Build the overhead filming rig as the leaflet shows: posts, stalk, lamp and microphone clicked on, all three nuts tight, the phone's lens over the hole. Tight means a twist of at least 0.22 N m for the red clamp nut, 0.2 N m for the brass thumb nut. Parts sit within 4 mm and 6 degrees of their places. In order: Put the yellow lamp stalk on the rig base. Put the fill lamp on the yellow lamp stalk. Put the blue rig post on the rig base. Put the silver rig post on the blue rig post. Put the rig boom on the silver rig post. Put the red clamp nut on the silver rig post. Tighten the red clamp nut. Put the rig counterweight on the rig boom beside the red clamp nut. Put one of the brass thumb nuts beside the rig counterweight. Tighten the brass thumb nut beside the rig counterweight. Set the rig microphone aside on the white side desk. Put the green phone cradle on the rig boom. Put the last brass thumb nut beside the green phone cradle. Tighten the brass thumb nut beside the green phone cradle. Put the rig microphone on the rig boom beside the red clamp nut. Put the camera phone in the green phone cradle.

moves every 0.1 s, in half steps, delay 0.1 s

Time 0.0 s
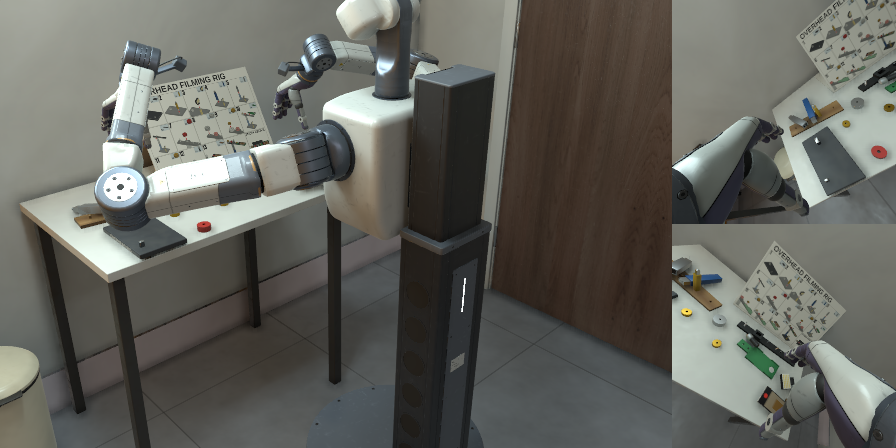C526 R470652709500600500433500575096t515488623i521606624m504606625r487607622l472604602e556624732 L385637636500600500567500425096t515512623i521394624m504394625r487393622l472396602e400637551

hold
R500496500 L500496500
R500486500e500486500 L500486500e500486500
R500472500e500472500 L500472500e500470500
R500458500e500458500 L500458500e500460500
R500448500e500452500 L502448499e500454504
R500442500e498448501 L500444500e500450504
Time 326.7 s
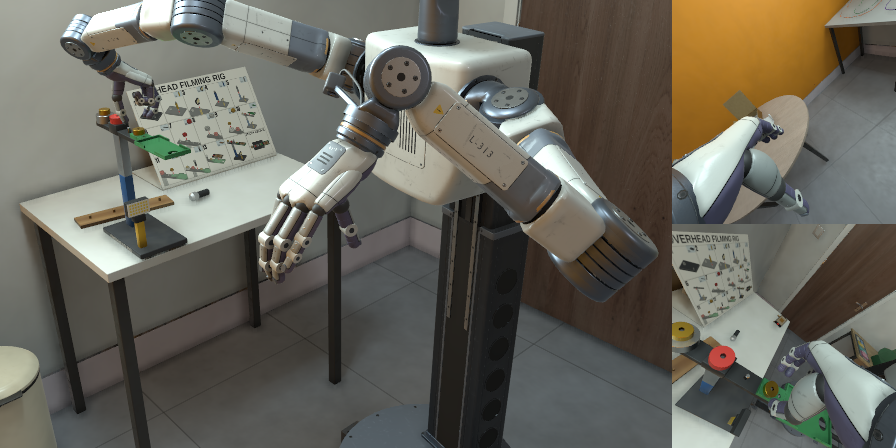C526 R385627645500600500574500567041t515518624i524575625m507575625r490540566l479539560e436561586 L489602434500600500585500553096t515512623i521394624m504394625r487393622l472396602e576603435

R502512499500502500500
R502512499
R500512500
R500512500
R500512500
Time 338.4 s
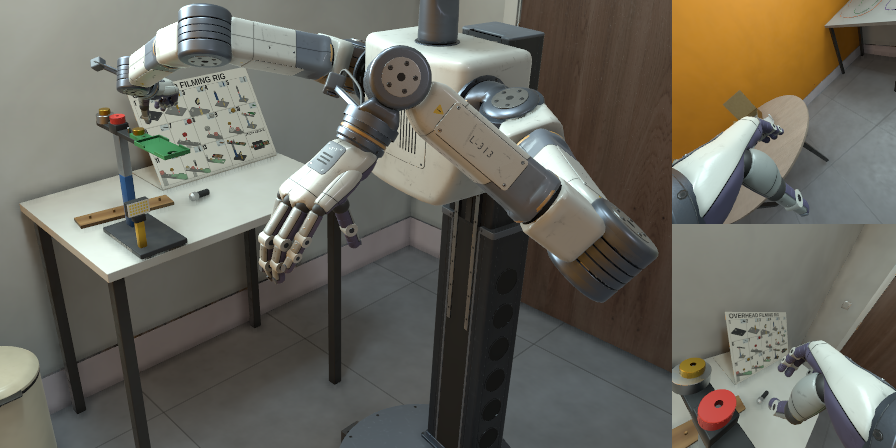C526 R389635673480588542533465588040t515519624i523575625m507575625r490540566l479539560e439569573 L490602434500600500585500553096t515512623i521394624m504394625r487393622l472396602e576603435

R527594567506438500500
R531598572504436499500
R531600572499438496500e475674554
R528602571495438491500e479662589
R524602570491440486500e487642614
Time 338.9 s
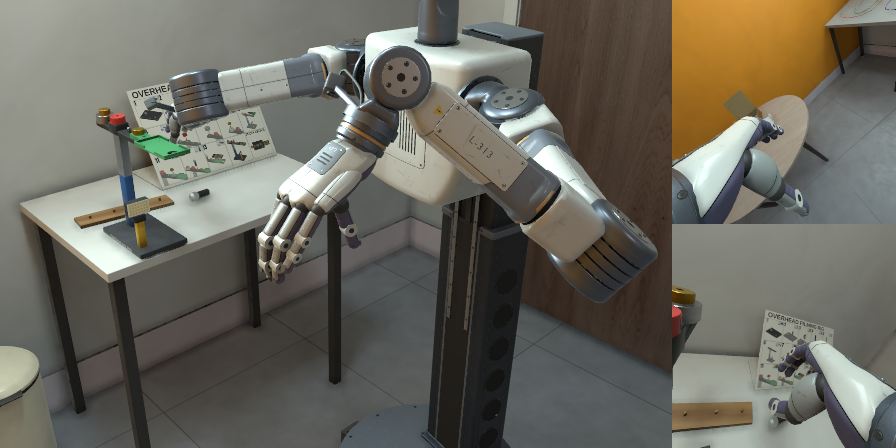C526 R394658690460586532484459590040t515519624i523575625m507575625r490540566l479539560e434601578 L489602434500600500585500553096t515512623i521394624m504394625r487393622l472396602e576603435

R520604567488442479500e498628627
R517606564485446471500e504598631
R511600558484454463500
R504584545485464461500
R502570533488474462500
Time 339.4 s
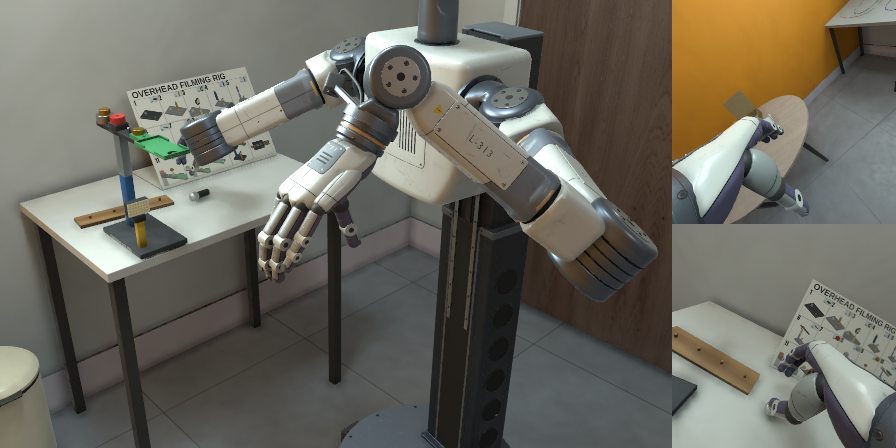C526 R399684704470595504437477574040t515519624i523575625m507575625r490540566l479539560e433628607 L489602434500600500585500553096t515512623i521394624m504394625r487393622l472396602e576603435

R501548521491484471500
R500528513495492481500
R500512506498496490500
R499506503498498494500
R499502503499500498500
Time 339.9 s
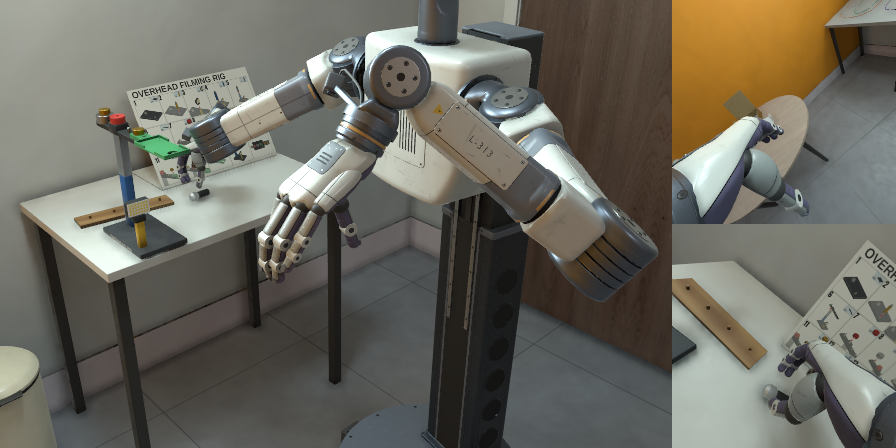C526 R400695709493600494424499565040t515519624i523575625m507575625r490540566l479539560e434631620 L489602434500600500585500553096t515512623i521394624m504394625r487393622l472396602e576603435

hold
hold
hold
R501516497502498499500
R501534497
R501540497501498497500
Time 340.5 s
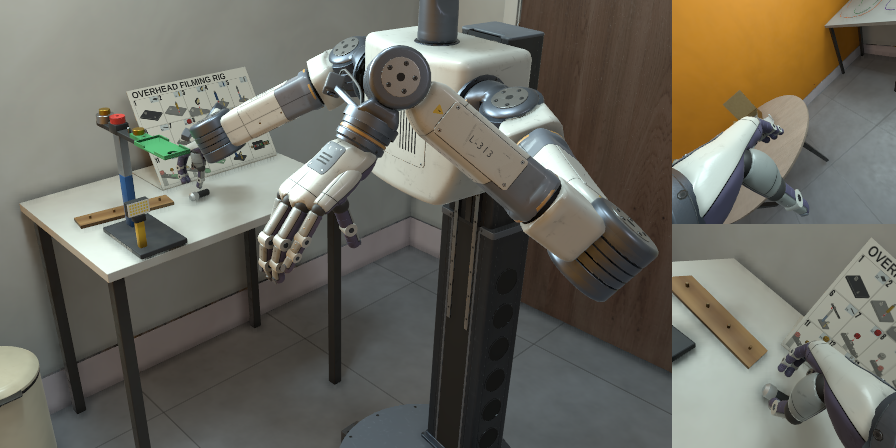C526 R400696710494600494424499565040t515519624i523575625m507575625r490540566l479539560e434632621 L489602434500600500585500553096t515512623i521394624m504394625r487393622l472396602e576603435

R501536502501498497500e507512508
R500530500
R500524500
R500514500
R500506500
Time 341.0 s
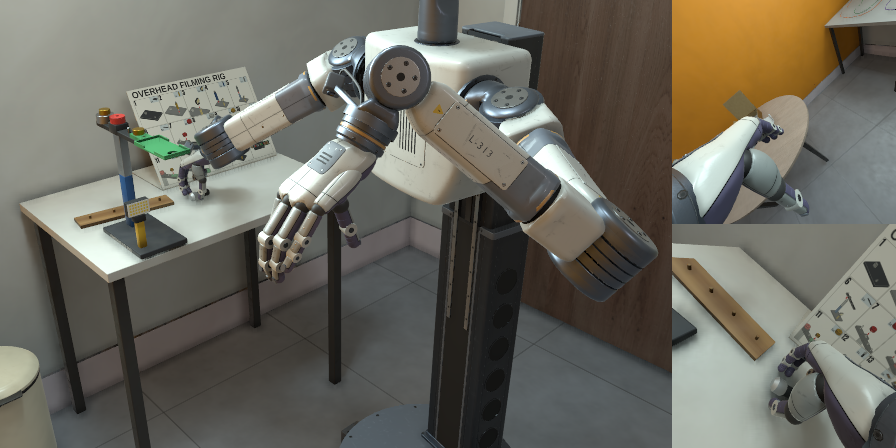C526 R400705709496600495423500564040t515519624i523575625m507575625r490540566l479539560e437635622 L489602434500600500585500553096t515512623i521394624m504394625r487393622l472396602e576603435

hold
Rt500505500i500495500m500495500
hold
Ri500495500m500495500
Rt500504500i500495500m500494500
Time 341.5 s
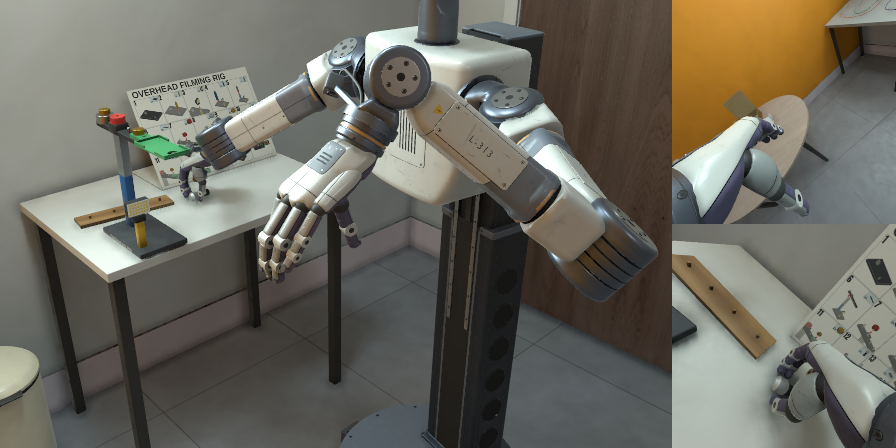C526 R400706709496600495423500564032t515523624i523571625m507571626r490540566l479539560e437636622 L489602434500600500585500553096t515512623i521394624m504394625r487393622l472396602e576603435

Rt500504500i500495500m500494500
Rt500504500i500495500m500494500
Rt500504500i500495500m500494500
Rt500501500i500495500m500499500
Rt500499500i500497500
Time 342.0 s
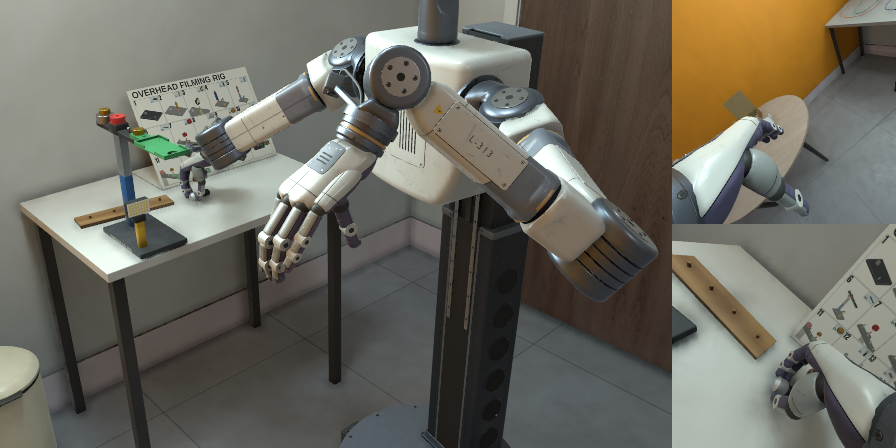C526 R400706709495600495423500564022t515527625i523564626m507564626r490540566l479539560e437636622 L489602434500600500585500553096t515512623i521394624m504394625r487393622l472396602e576603435

Rt500506498i500498499m499496498r500500499l500500499
Rt501513497i500497499m499493498r500500497l501500498
Rt502517496i499495498m499492497l501500497
R500496500i499494498m500493497r500500497
R500478500i499493498m500492497r500500497l501500497
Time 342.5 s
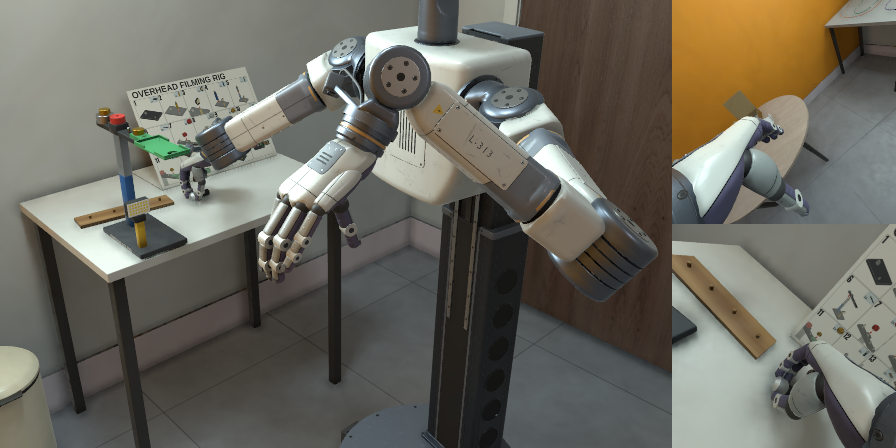C526 R400706709495600495423500564019t515529624i524563625m506563626r490540564l479539557e437636622 L489602434500600500585500553096t515512623i521394624m504394625r487393622l472396602e576603435

R500460500t501514496i499492498r500500497
R500456500r500500497l501501498
R500464500r500500497l500500498
R500478500
Rr500501497l500500498
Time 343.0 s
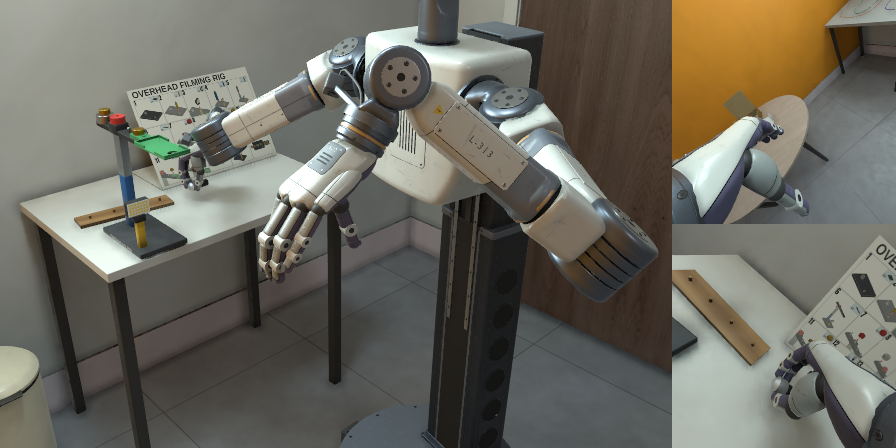C526 R400697709495600495423500564019t515529624i524563626m506563626r491540559l479539554e435633620 L489602434500600500585500553096t515512623i521394624m504394625r487393622l472396602e576603435

hold
hold
Rr499501499l500501499
hold
R501500502
Rr500501499l500501499
R501500502
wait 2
R495474498490502508500e487474511
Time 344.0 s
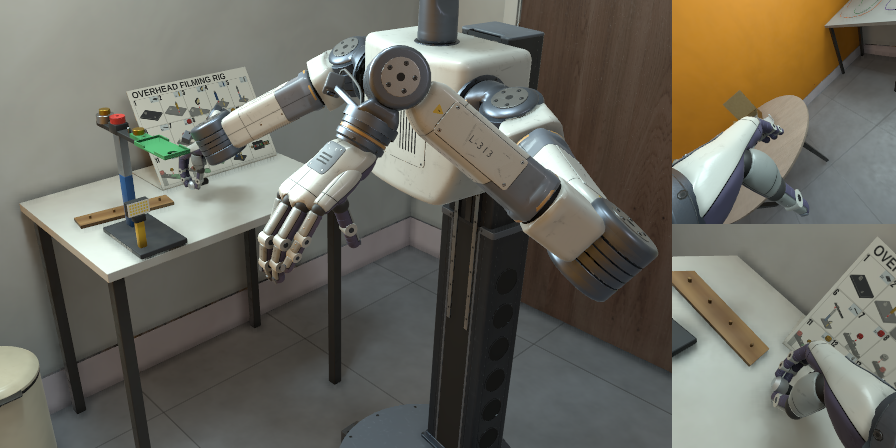C526 R400697710495600495423500564019t515529624i524563626m506563626r490542556l478541551e435633620 L489602434500600500585500553096t515512623i521394624m504394625r487393622l472396602e576603435

R488444496478506517500
R480410486467512527500
R474392471462516531500
R472386453464518535500
R473388438468520535500e473414461
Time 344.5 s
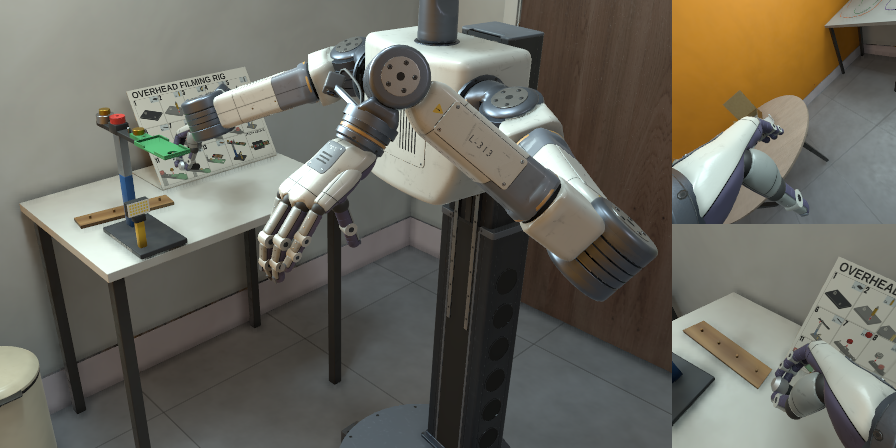C526 R395678705475593474429501570019t515529624i524563626m506563626r490542556l478541551e430621623 L489602435500600500585500553096t515512623i521394624m504394625r487393622l472396602e576603435

R475394426473520536500e478414446
R475394422473520536500e485414435
R479398420473520538500e492412433
R479400420473520538500
R482400421474518539500
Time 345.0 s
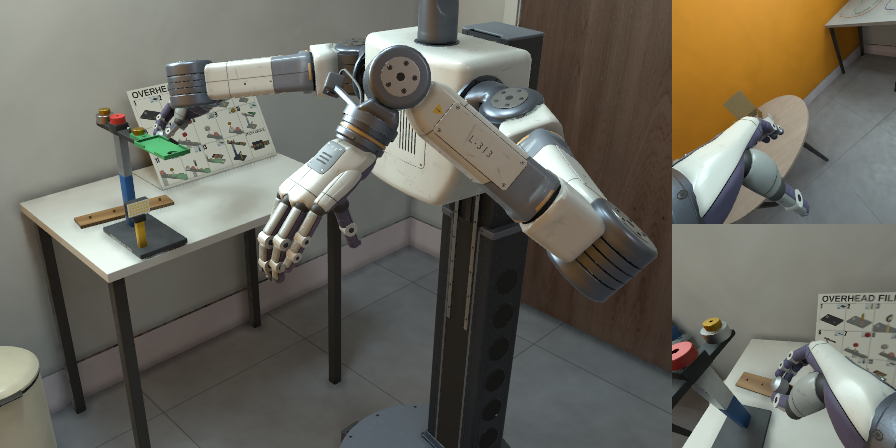C526 R388651686442572462443498582019t515529624i524563626m506563626r490542556l478541551e425599609 L489602434500600500585500553096t515512623i521394624m504394625r487393622l472396602e576603435

R482398421473516542500
R484400421470514545500
R483404419469512550500e525414446
R482418423468508552500
R480436429468504552500
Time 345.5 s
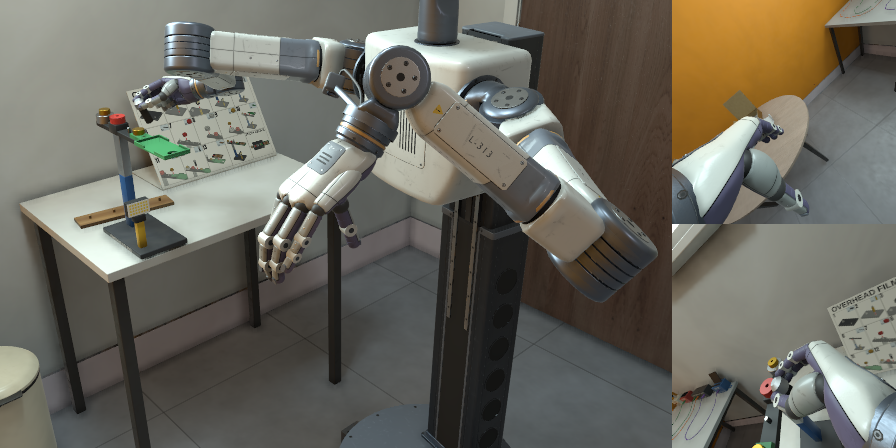C526 R382624665416534458455499589019t515529624i524563626m506563626r490542556l478541551e429578593 L489602434500600500585500553096t515512623i521394624m504394625r487393622l472396602e576603435

R481476447473500542500
R482510464481498530500
R489526483489498517500
R495522493
R502514499e496506512
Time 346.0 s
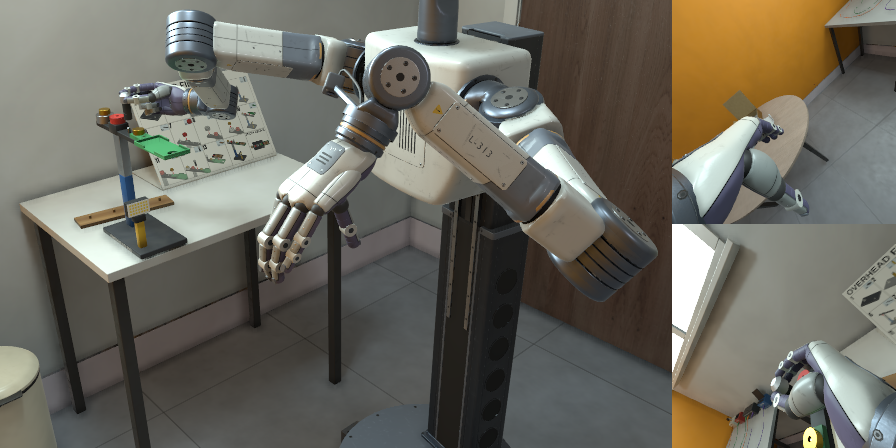C526 R378620655411501455455503589019t515529624i524563626m506563626r490542556l478541551e431574590 L489602434500600500585500553096t515512623i521394624m504394625r487393622l472396602e576603435

R502508499
R500506500500500500500
R498506501
hold
hold
